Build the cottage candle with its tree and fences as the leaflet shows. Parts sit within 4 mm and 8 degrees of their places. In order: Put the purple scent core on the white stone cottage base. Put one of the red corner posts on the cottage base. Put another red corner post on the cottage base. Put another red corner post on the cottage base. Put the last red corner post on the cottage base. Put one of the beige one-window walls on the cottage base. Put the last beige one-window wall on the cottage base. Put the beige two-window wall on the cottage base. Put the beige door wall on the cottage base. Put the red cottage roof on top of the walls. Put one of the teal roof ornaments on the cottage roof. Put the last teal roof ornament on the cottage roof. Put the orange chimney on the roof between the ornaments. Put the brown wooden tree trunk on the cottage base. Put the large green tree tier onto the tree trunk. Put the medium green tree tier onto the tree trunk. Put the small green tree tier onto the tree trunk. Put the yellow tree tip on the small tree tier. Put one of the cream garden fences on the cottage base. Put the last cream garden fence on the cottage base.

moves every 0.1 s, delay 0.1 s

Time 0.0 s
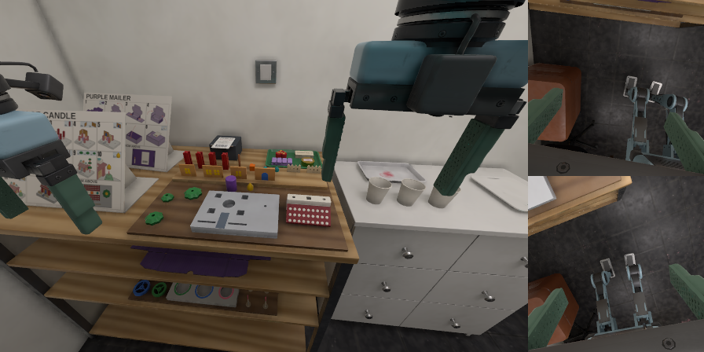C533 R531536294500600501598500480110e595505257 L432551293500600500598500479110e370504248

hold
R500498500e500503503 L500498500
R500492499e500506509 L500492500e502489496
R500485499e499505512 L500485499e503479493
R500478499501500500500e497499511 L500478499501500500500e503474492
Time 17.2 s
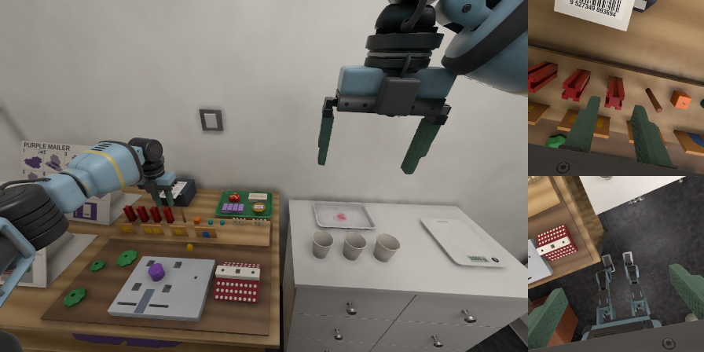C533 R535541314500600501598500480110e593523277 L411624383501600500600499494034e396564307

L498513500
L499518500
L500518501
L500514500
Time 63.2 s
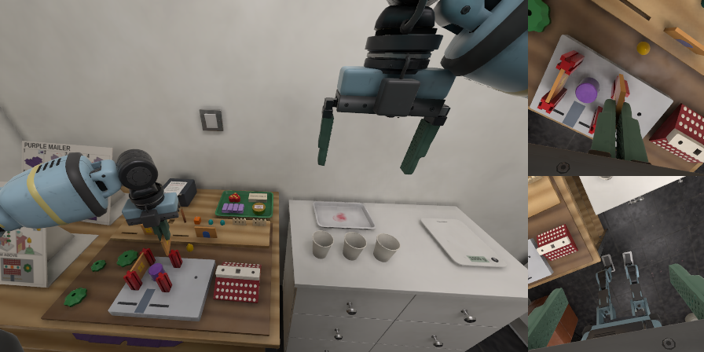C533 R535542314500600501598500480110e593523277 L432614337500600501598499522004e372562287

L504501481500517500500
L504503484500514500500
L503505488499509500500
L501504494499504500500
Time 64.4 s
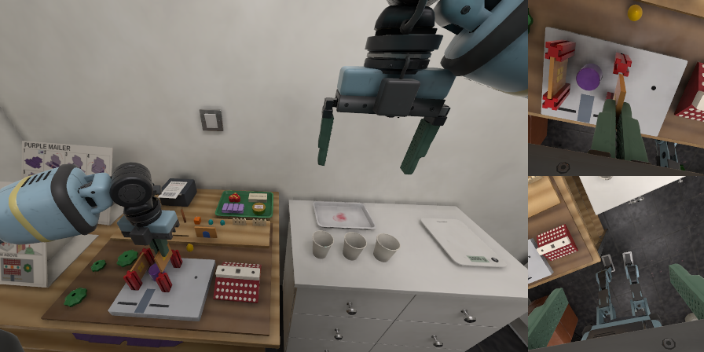C533 R535542314500600501598500480110e593523277 L434617328501600500600499494004e369562284

L500506500
hold
L500501500
hold
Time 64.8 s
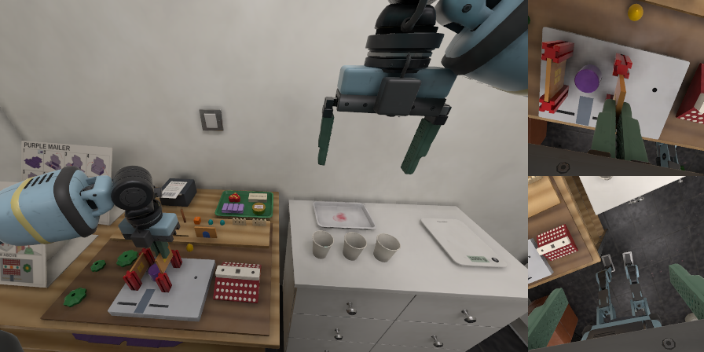C533 R535541314500600501598500480110e593523277 L434618328501600500600500494004e369562284

hold
L500507500
L500515500
L500521500501500500500
L500522500
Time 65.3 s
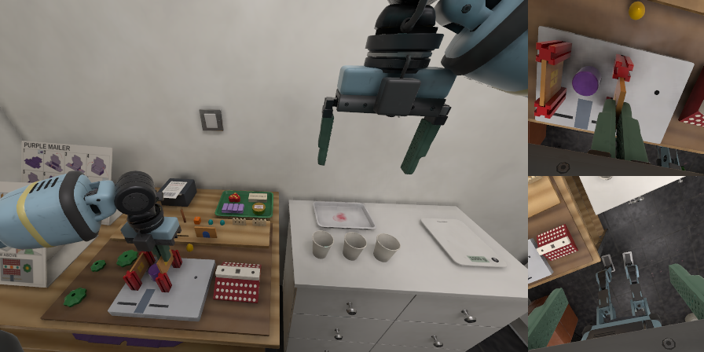C533 R535541314500600501598500480110e593523277 L434623328500600500600500494004e369563284

L500520500
L500517500
L500512500
L500507500
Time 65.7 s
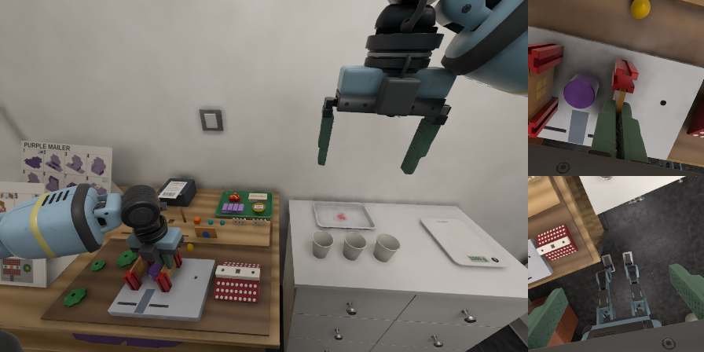C533 R535541314500600501598500480110e593523277 L434631328501600501600499494004e370566283

hold
hold
hold
L500501500500500500515
hold
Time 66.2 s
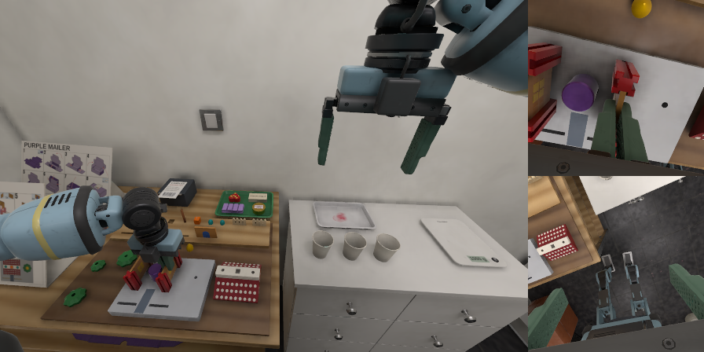C533 R535541314500600501598500480110e593523277 L434632328501600501600499494004e370566284

hold
hold
L500495500
L500486500
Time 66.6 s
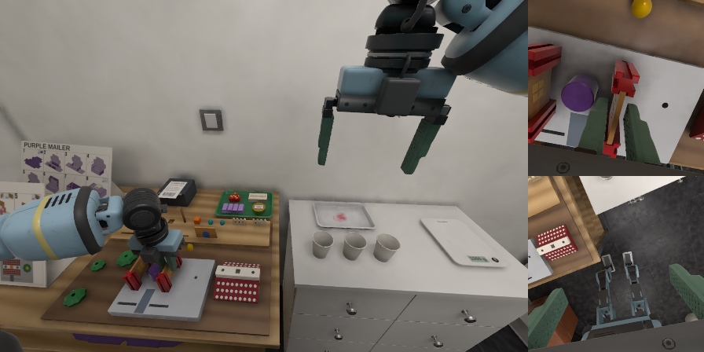C533 R535541314500600501598500480110e593523277 L434632328501600501600499494019e370566284

L499479501500503500500
L498478502500510500500
L495481506500515500500
L491485511499517500500
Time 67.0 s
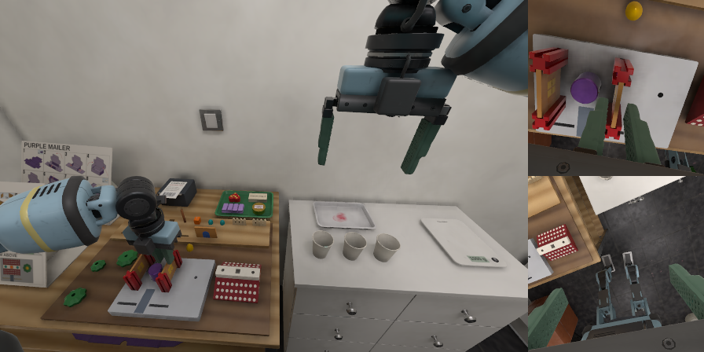C533 R535541314500600501598500480110e593523277 L433624328501600501599499484019e369564283

L487490515499518500500
L486495517500519500500
L486498518501519500500
L486499518500519500500
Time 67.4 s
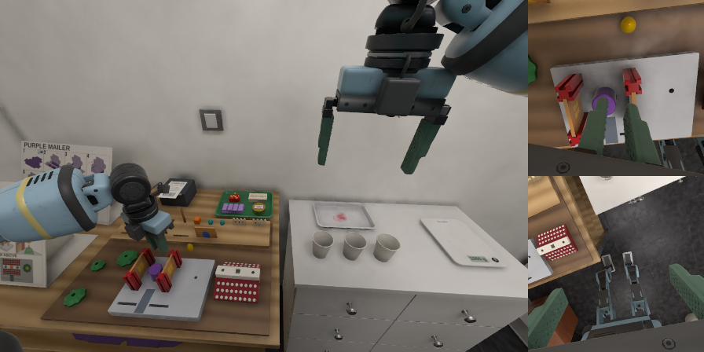C533 R535541314500600501598500480110e593523277 L428620335501600501591499458019e369563283

L486501517500519500500e502496503
L486502517500519501500
L486502517501518501500
L486503517500518500500
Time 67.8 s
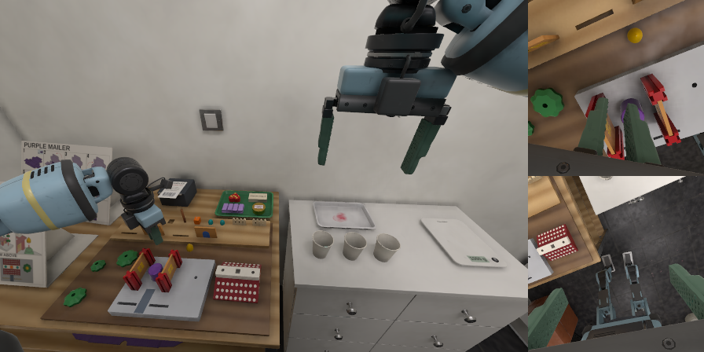C533 R535541314500600501598500480110e593523277 L422620342501600501576500435019e370562284

L486504517500519500500
L487504517500519500500
L487504517501519500500
L486505517501519500500
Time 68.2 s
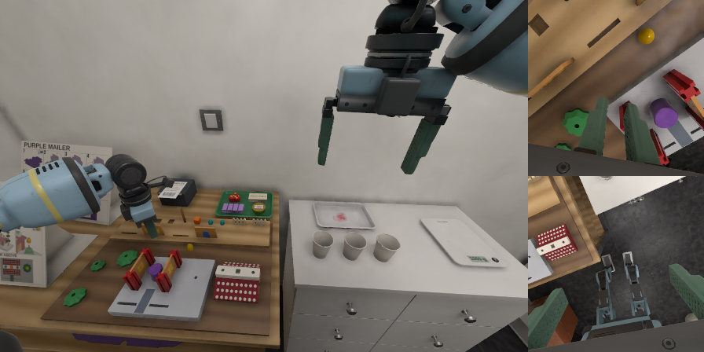C533 R535541314500600501598500480110e593523277 L415622351501600501552500414019e371563286

L486505517500518501500
L486505517500518501500
L486505517500519500500
L486505517500519500500
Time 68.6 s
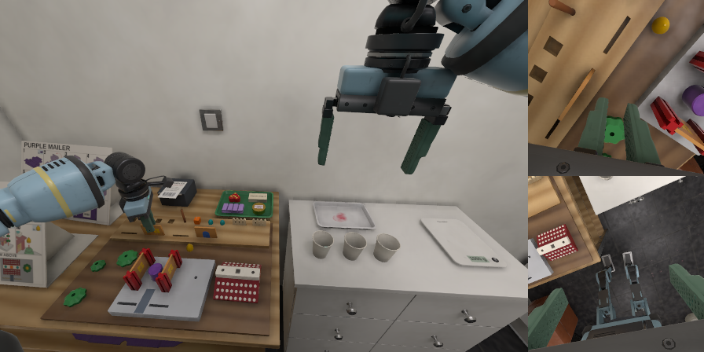C533 R535541314500600501598500480110e593523277 L409624358501600500526500404019e374564289

L487505517500519500500
L487506517501519500500
L488507515501516500500
L490508511500511501500
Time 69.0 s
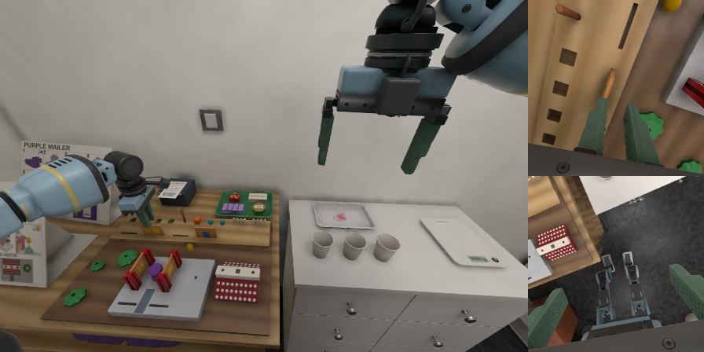C533 R535541314500600501598500480110e593523277 L403627365501600500500500400019e377565292

L494507507500507501500
hold
hold
hold
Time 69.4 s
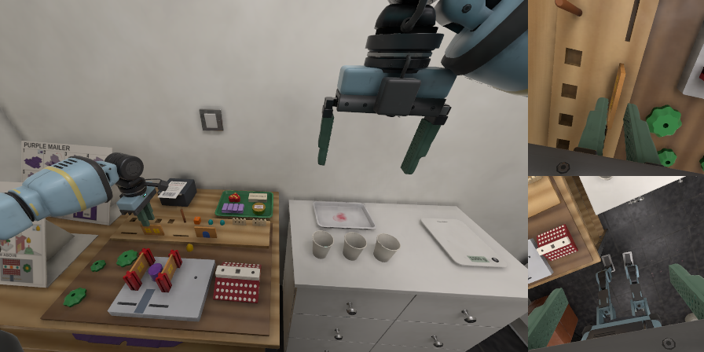C533 R535541314500600501598500480110e593523277 L402629367500600500494500400019e378566293

L500505501e501498501
L500511501
L500515501500500499500
L500517500
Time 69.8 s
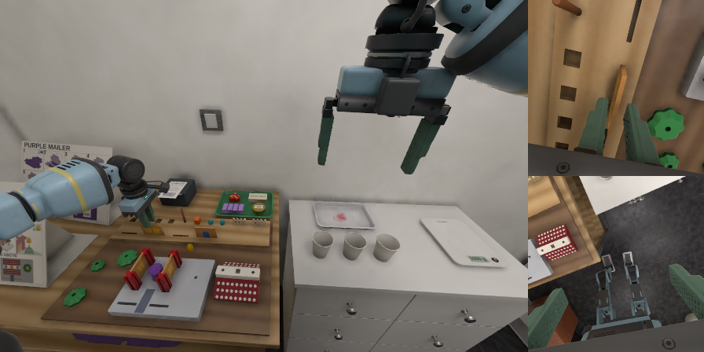C533 R535541314500600501598500480110e593523277 L402633367501600500494500400019e379566294

L500513500
L501509500
hold
L500501500
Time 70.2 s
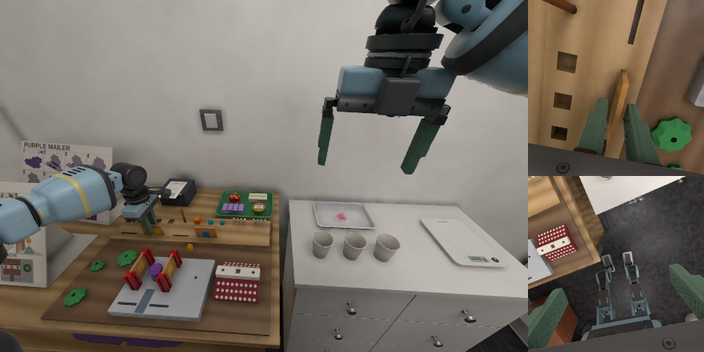C533 R535541314500600501598500480110e593523277 L402637367501600500494500400019e380568294

L499500500500500500481
hold
hold
hold
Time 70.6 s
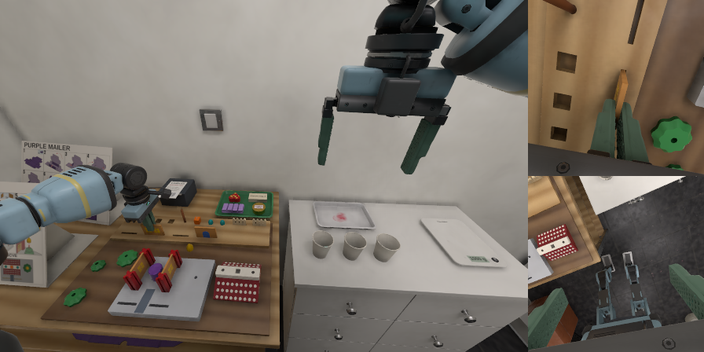C533 R535541314500600501598500480110e593523277 L402637367501600500494500400004e380568294

hold
hold
L500491500
L502481497
L510474487
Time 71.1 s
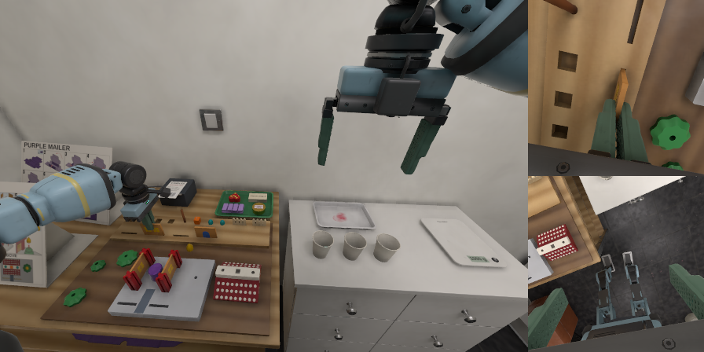C533 R535541314500600501598500480110e593523277 L402635367501600500494500400004e379568294

L518472475
L523471468
L525473465
L526476463
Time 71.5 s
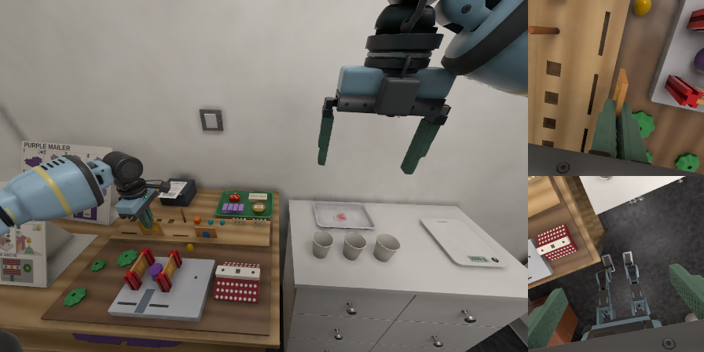C533 R535541314500600501598500480110e593523277 L411621355501600501494501400004e372563287

L527478463
L526482465e492491491
L523488469
L516497479
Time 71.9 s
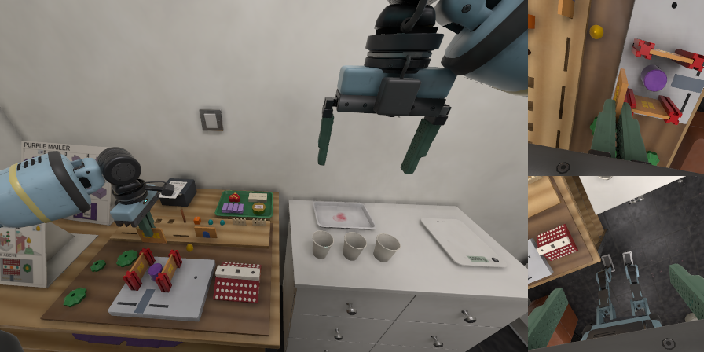C533 R535541314500600501598500480110e593523277 L422613340501600501494501400004e368559282

L508505489
L503506496
hold
hold
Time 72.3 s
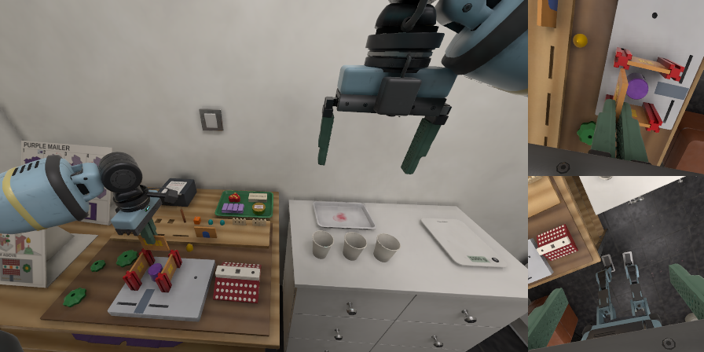C533 R535541314500600501598500480110e593523277 L424615337501600501494501400004e368560282

hold
L500503500
L499506501499499499500
L499506501
L500505500500500500500
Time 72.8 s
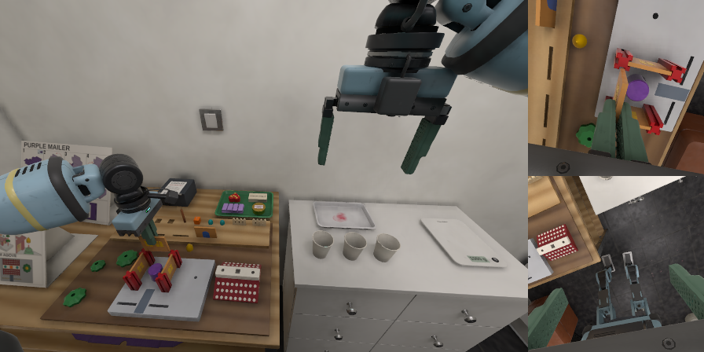C533 R535541314500600501598500480110e593523277 L424616337502600500494500400004e368560282

L500505500
L500506500
L500504500
hold
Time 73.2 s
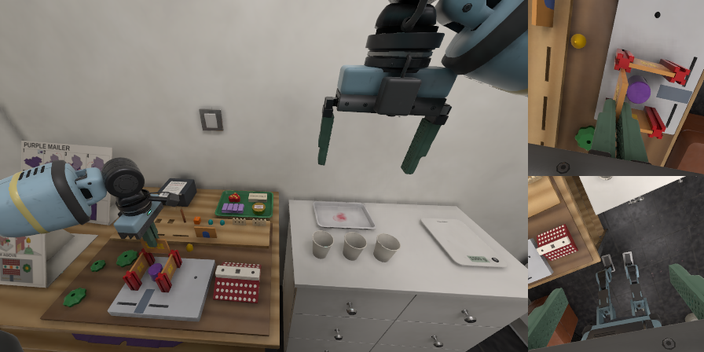C533 R535541314500600501598500480110e593523277 L424619337502600500494500400004e368561282

hold
L500507500
L500515500
L500521500
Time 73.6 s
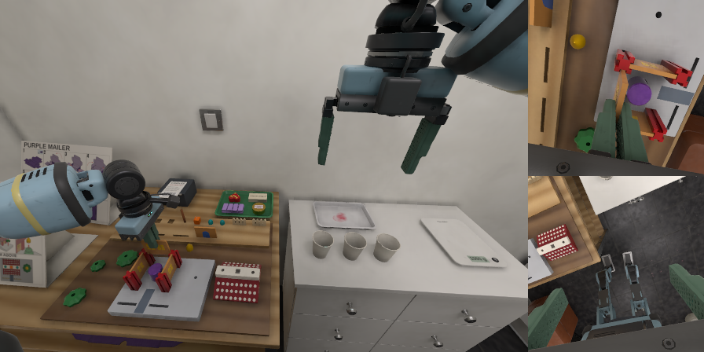C533 R535541314500600501598500480110e593523277 L424622337502600500494500400004e368562282

L500521500
L500520499
L500517500
L500512500
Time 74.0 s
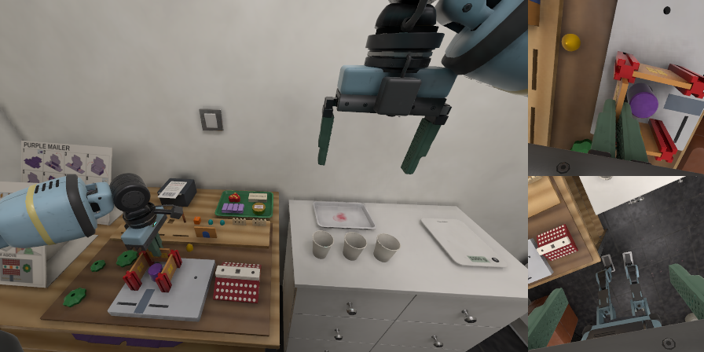C533 R535541314500600501598500480110e593523277 L424629337502600500494500400004e368564282

L500507500
L500503500
L500502500
hold
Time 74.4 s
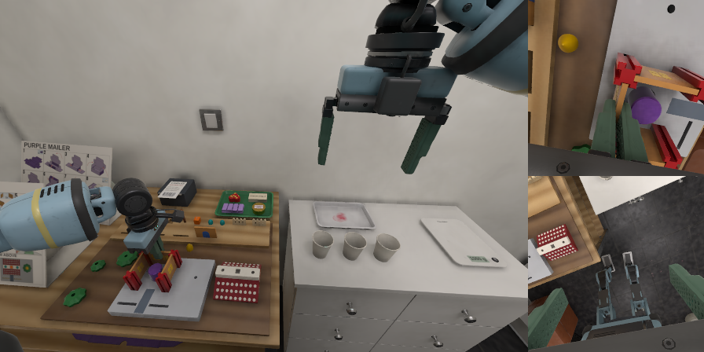C533 R535541314500600501598500480110e593523277 L424632337501600500494500400004e369565283

hold
L500502500500500500515
hold
hold
hold
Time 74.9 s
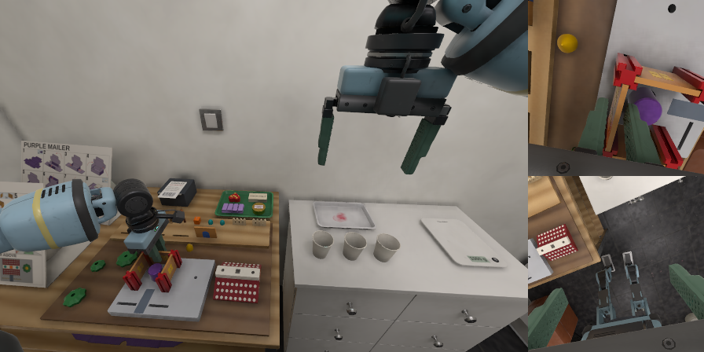C533 R535541314500600501598500480110e593523277 L424632337501600500494500400019e369565282

L500495500
L500487500
L501477501
L504468504
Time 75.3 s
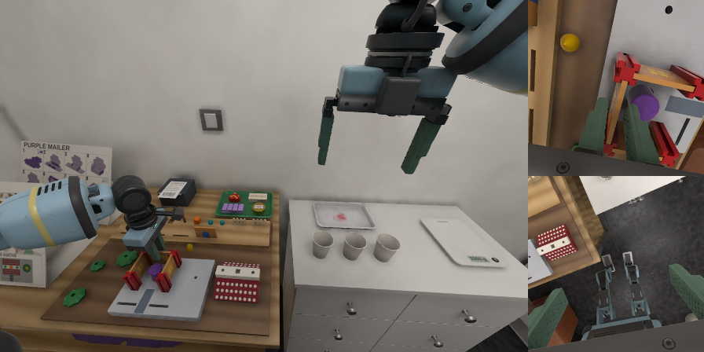C533 R535541314500600501598500480110e593523277 L424629337501600500494500400019e369564282

L511467512
L521474523e519493524
L529486531
L532497534
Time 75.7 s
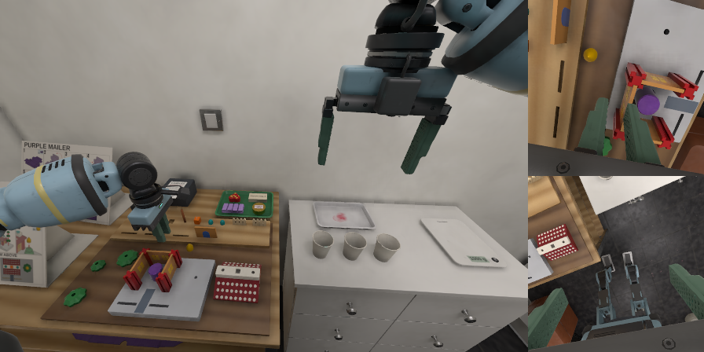C533 R535541314500600501598500480110e593523277 L430616344501600500494500400019e373562288

L532507534
L531512534
L528517530
L522522524
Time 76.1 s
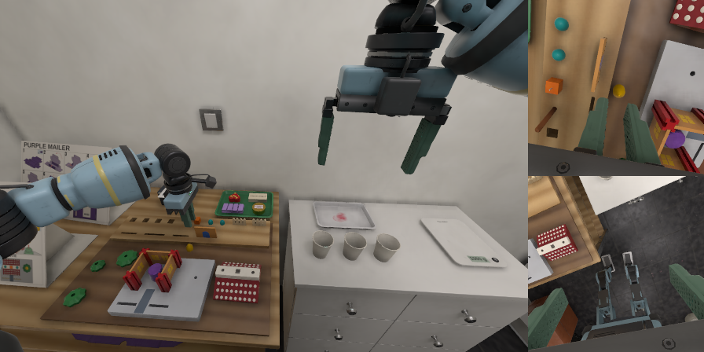C533 R535541314500600501598500480110e593523277 L444620358501600499494500400019e387563301

L514523516
L507518507
L502512502
hold
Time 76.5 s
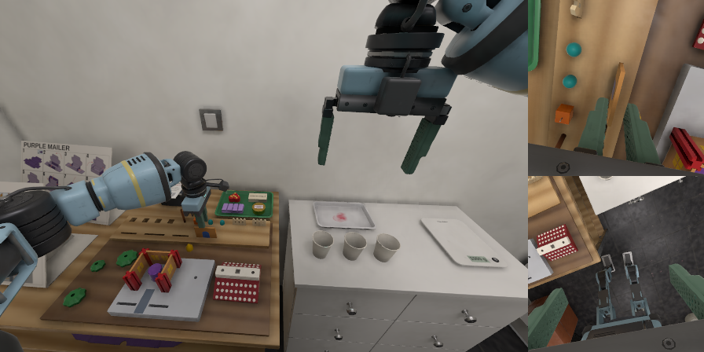C533 R535541314500600501598500480110e593523277 L449628364501600500494500400019e397568306

hold
hold
L500505500501501501500e500498500
L500511500
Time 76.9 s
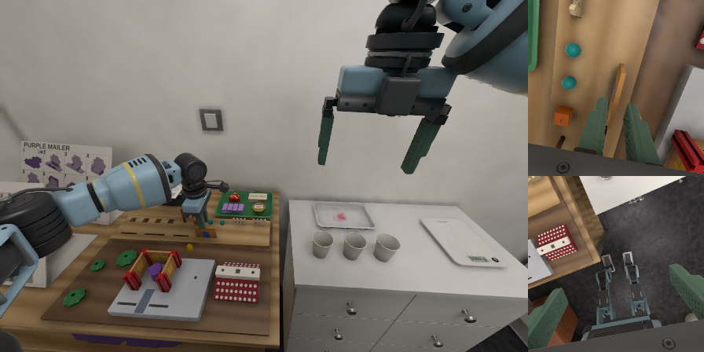C533 R535541314500600501598500480110e593523277 L449629364501600500494500400019e397568306

L500515500
L500517500
L500514500
L500508500
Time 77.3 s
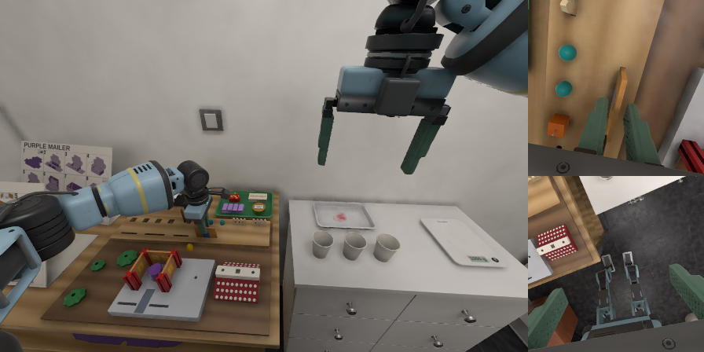C533 R535541314500600501598500480110e593523277 L449635364501600501493501400019e398570306

L500503500
hold
L500501500500500500481
hold
hold
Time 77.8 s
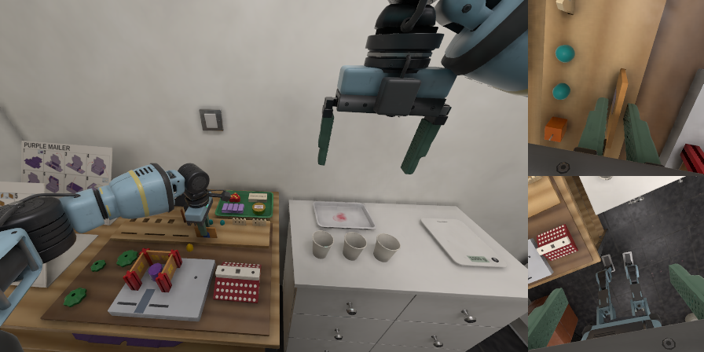C533 R535541314500600501598500480110e593523277 L449637364501600501493501400010e398571306

hold
hold
hold
L500491500
L500481499
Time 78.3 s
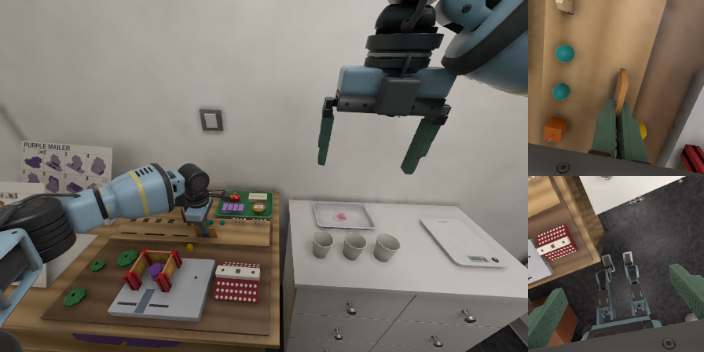C533 R535541314500600501598500480110e593523277 L449637364501600501493501400004e398571306

L497468495
L493461489
L488461480
L483468471e471484484
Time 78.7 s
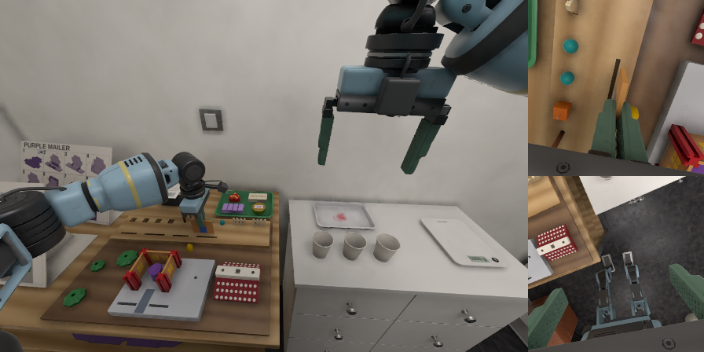C533 R535541314500600501598500480110e593523277 L448625362501600501493501400004e394566305

L479477464e467487478
L476484460e465491473
L475489458
L475494457
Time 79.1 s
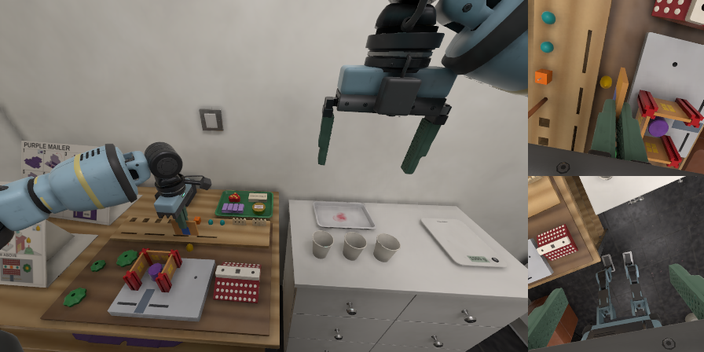C533 R535541314500600501598500480110e593523277 L439614348500600502493502400004e380561296

L475496458
L475498458
L477502461
L481505468499499500500
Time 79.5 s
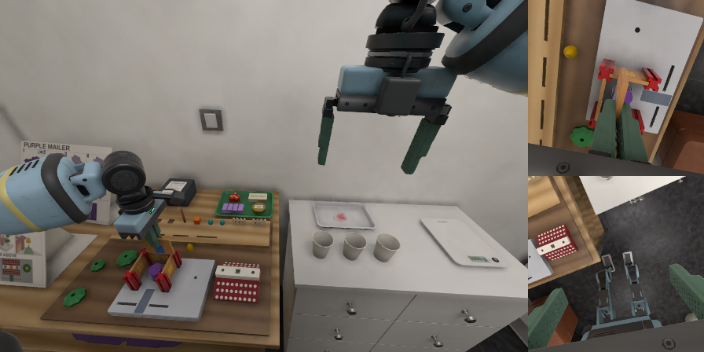C533 R535541314500600501598500480110e593523277 L428611329500600501493501400004e367559281

L487508479
L493509490499500500500
L498507497
hold
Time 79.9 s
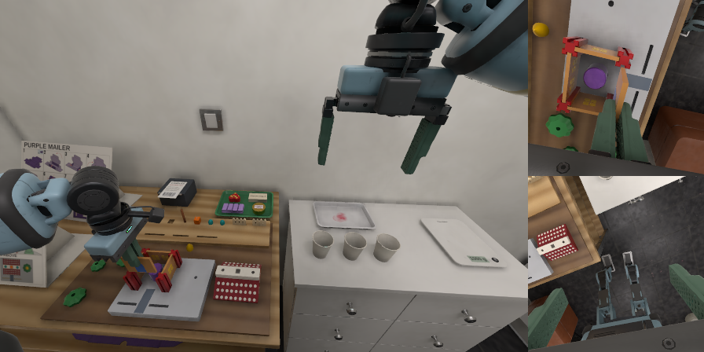C533 R535541314500600501598500480110e593523277 L422615319500600500494500400004e361559271

L500500500
hold
hold
L500502500
L500504500
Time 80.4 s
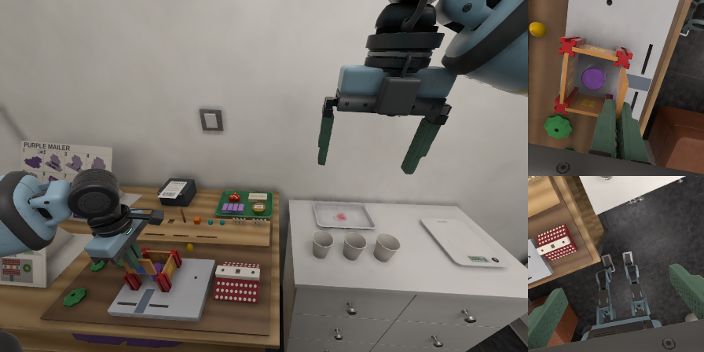C533 R535541314500600501598500480110e593523277 L422615319500600500494500400004e361559271

L500505500
L500505500
L500506500
L500506500
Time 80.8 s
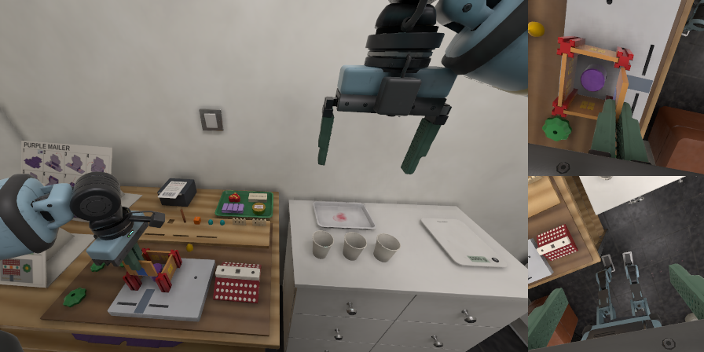C533 R535541314500600501598500480110e593523277 L422617319500600500494500400004e361559271

L500504500
hold
hold
hold
L500507500
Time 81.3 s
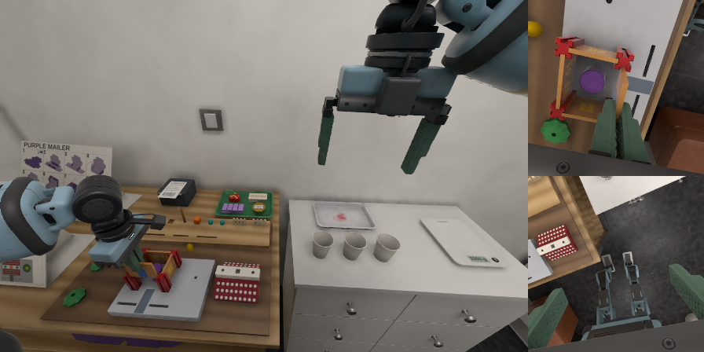C533 R535541314500600501598500480110e593523277 L422618319500600500494500400004e361559271

L500515500
L500520500
L500522500
L500520500
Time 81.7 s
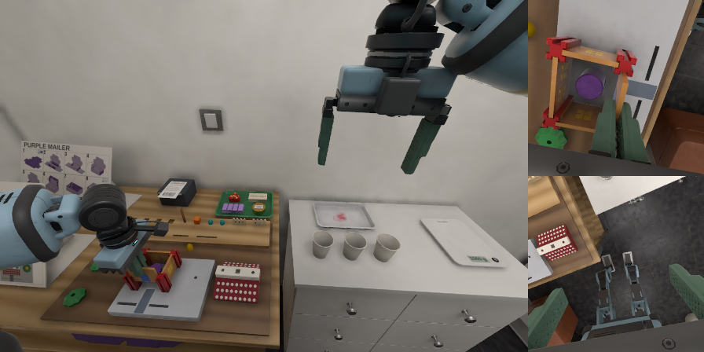C533 R535541314500600501598500480110e593523277 L422625319500600500494500400004e362561271

L500517500
L500512500
L500507500
L500503500
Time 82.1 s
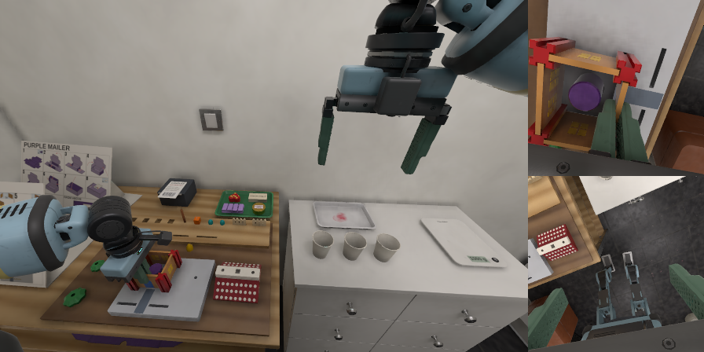C533 R535541314500600501598500480110e593523277 L423632319500600500494500400004e362563272

hold
hold
L500501500500500500515
hold
hold
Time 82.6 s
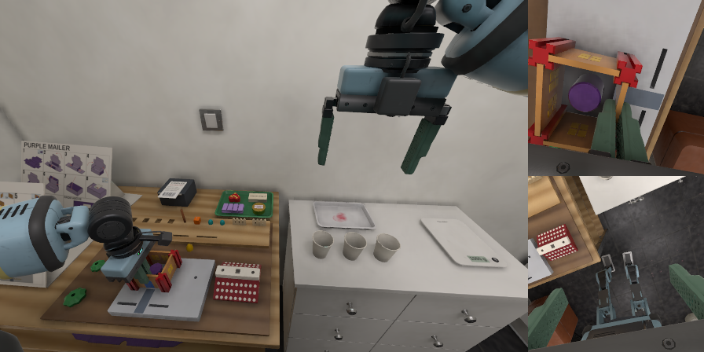C533 R535541314500600501598500480110e593523277 L423632319500600500494500400010e362563272

hold
L500498500
L500491500
L501483500
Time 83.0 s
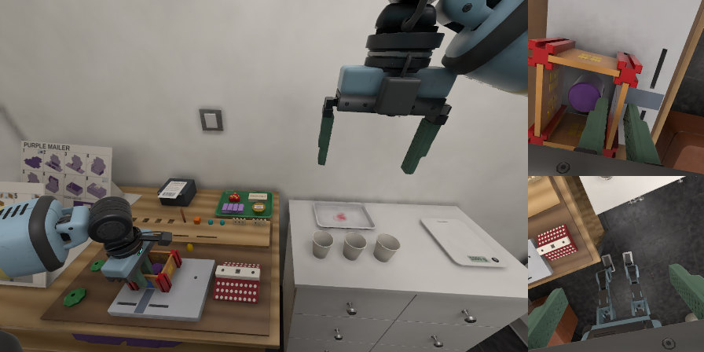C533 R535541314500600501598500480110e593523277 L423630319500600500494500400019e362562272

L512478501
L524479503e510496518
L537487504
L546495506500501500500
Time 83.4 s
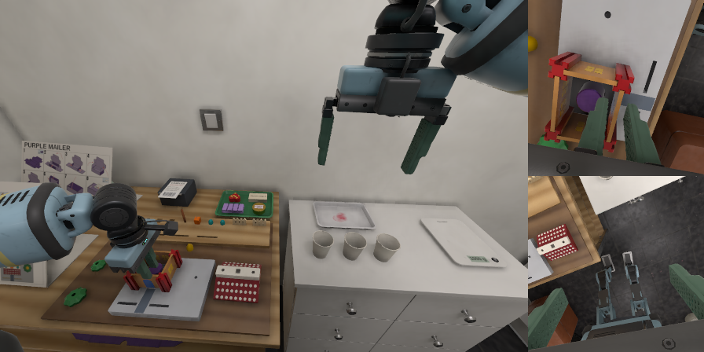C533 R535541314500600501598500480110e593523277 L429623320500600501494501400019e364562276

L550502505
L550503506500500500521
L549505505
L549506505500501499500e538507532
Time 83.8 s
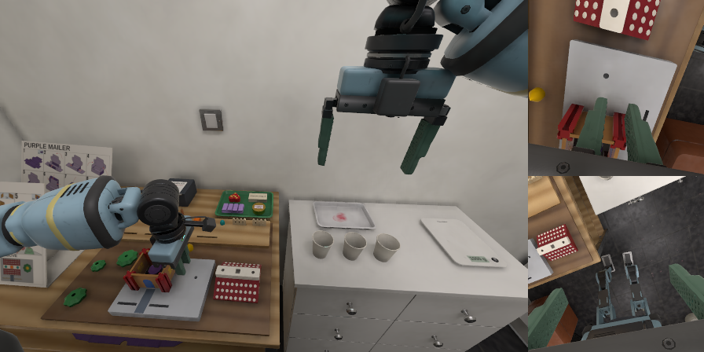C533 R535542314500600501598500480110e593523277 L451623323500600500493500400028e376565291

L549507505e539505529
L548507506
L544507505
L537508503
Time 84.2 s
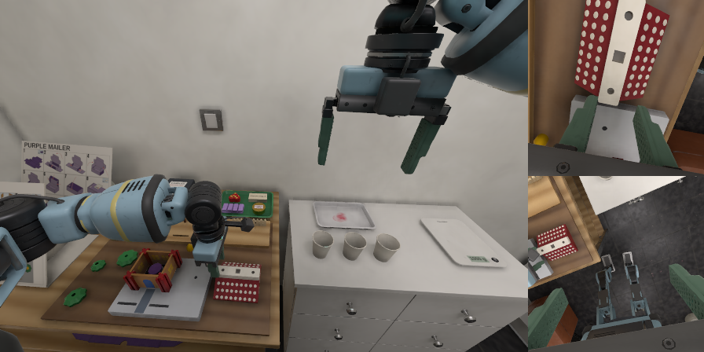C533 R535541314500600501598500480110e593523277 L472626325501600500492500400040e393568304

L526508502
L515507501501501500500
L506505501
hold
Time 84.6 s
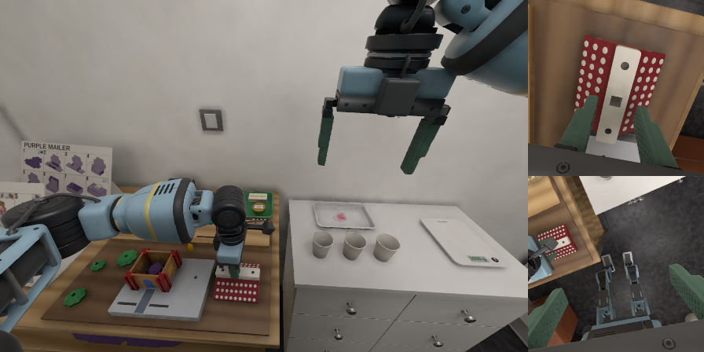C533 R535541314500600501598500480110e593523277 L482630325501600501492501400040e405571309

hold
hold
L500508500
L500515499499499500500
L500516499
